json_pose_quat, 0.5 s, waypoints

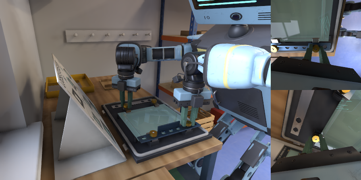R 558 -151 57, 0 0 -100, -63 77 0, 22. L 419 77 60, 1 0 -100, -97 25 -1, 22. Base. Camera 812 467 372, -41 -84 -35, -90 43 1
{"right": {"position": [0.558, -0.151, 0.057], "rotation": [0.001, -0.336, 0.942, 0.000], "gripper": 0.022}, "left": {"position": [0.419, 0.077, 0.060], "rotation": [0.003, -0.614, 0.790, -0.003], "gripper": 0.022}, "base": [0.000, 0.000, 0.000]}

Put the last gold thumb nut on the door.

{"right": {"position": [0.558, -0.151, 0.055], "rotation": [0.001, 0.243, 0.970, 0.000], "gripper": 0.000}, "left": {"position": [0.419, 0.078, 0.059], "rotation": [0.003, -0.073, 0.997, 0.003], "gripper": 0.000}}
